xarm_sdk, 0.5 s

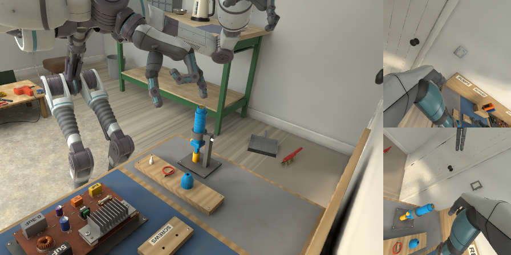R 767 -31 238, 53 -8 -85, 42 89 18, 59, tips 21 5 153, 21 114 155, 9 54 92. L 666 300 402, 36 -84 -40, -83 -48 27, 119, tips 21 14 152, 30 -130 154, 6 -130 154. Camera 1217 -395 488, -64 58 -50, 64 77 8
right.set_servo_cartesian([767.4, -30.8, 238.2, 168.1, 30.1, 148.7])
right.set_gripper_position(422)
right.move_thumb(21.2, 4.9, 153.4)
right.move_index(21.5, 114.4, 154.9)
right.move_middle(8.9, 54.3, 92.3)
left.set_servo_cartesian([666.2, 299.6, 401.8, 146.2, -61.0, -29.6])
left.set_gripper_position(850)
left.move_thumb(21.4, 13.5, 151.9)
left.move_index(29.9, -129.6, 153.6)
left.move_middle(5.8, -130.1, 154.5)

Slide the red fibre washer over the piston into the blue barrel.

right.set_servo_cartesian([772.4, -56.4, 124.0, 174.7, 10.7, 143.6])
right.set_gripper_position(227)
right.move_thumb(24.1, 23.5, 133.4)
right.move_index(23.5, 93.5, 137.1)
right.move_middle(8.9, 54.3, 92.4)
left.set_servo_cartesian([666.8, 300.7, 401.1, 146.2, -61.0, -29.6])
